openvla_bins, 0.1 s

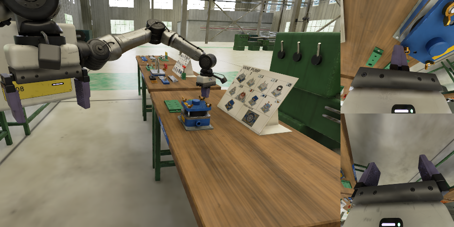R -206 -13 369, -2 93 36, -72 23 -66, 94. L 185 -98 1113, -2 93 36, -80 20 -56, 0. Camera 1256, 2 -93 -36

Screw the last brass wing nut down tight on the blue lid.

128 128 128 128 128 128 255 131 130 120 127 129 130 0
